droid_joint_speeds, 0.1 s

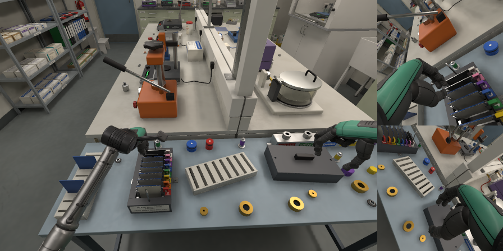R joints 50 105 -62 116 116 -43 -35, 372 -396 273, 0 1 -100, 81 59 0, 52, tips 15 12 124, 24 77 125, 6 82 125, -10 40 66, -21 39 60. L joints 15 15 -22 105 1 -74 30, 522 142 154, 11 -3 -99, -99 -8 -11, 5, tips 14 -37 124, 23 -56 125, 8 -57 124, -10 -43 56, -22 -42 51. Torso joints 441. Base. Head -2 41. Camera 85 -3 648, 75 -3 -66, -4 -100 0

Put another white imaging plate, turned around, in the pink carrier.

[0.09, -0.47, 0.09, -0.40, 0.32, -0.75, -1.15, 0.66, 0.000, 0.029, 0.001, -0.001, -0.038, 0.000, 0.000, -0.036, 0.000, 0.000, 0.000, 0.000, 0.000, 0.000, 0.000, -0.10, 0.32, 0.40, 0.67, 0.49, -0.51, -0.30, 0.91, 0.000, 0.000, 0.000, 0.000, 0.000, 0.000, 0.003, -0.010, -0.002, 0.000, 0.010, 0.010, -0.010, -0.010, 0.010, 0.000, 0.000, 0.000, 0.00, 0.00, 0.00]
